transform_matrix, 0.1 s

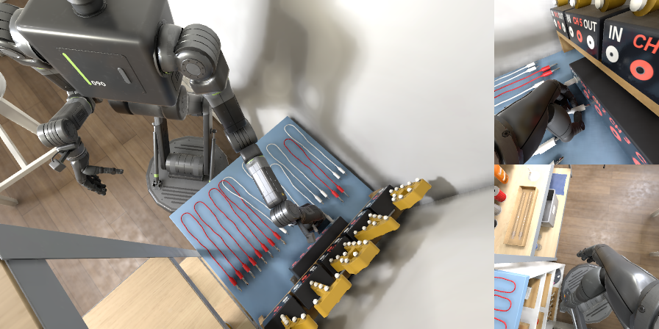R 263 -88 122, 4 69 -72, 53 -62 -58, 96, tips 15 -12 123, 21 106 124, 4 106 125, -13 107 122, -28 104 102. L 316 647 -4, 33 27 -90, 65 -76 0, 2, tips 18 -33 106, 19 -57 107, 7 -44 74, -10 -40 66, -21 -39 59. Base. Camera 449 380 940, -35 -1 -94, -11 99 3
right matrix: 0.847 0.530 0.038 0.263 0.359 -0.623 0.695 -0.088 0.392 -0.575 -0.718 0.122; gripper: 0.096; thumb: 0.015 -0.012 0.123; index: 0.021 0.106 0.124; middle: 0.004 0.106 0.125; ring: -0.013 0.107 0.122; little: -0.028 0.104 0.102
left matrix: 0.689 0.645 0.331 0.316 0.584 -0.764 0.274 0.647 0.429 0.004 -0.903 -0.004; gripper: 0.002; thumb: 0.018 -0.033 0.106; index: 0.019 -0.057 0.107; middle: 0.007 -0.044 0.074; ring: -0.010 -0.040 0.066; little: -0.021 -0.039 0.059
base: 0.000 0.000 0.000

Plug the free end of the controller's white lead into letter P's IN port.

right matrix: 0.847 0.530 0.037 0.263 0.359 -0.623 0.695 -0.088 0.391 -0.575 -0.718 0.122
left matrix: 0.689 0.646 0.329 0.315 0.585 -0.763 0.274 0.647 0.428 0.004 -0.904 -0.005; gripper: 0.000; thumb: 0.019 -0.044 0.101; index: 0.020 -0.049 0.102; middle: 0.007 -0.044 0.071; ring: -0.010 -0.040 0.063; little: -0.021 -0.039 0.056
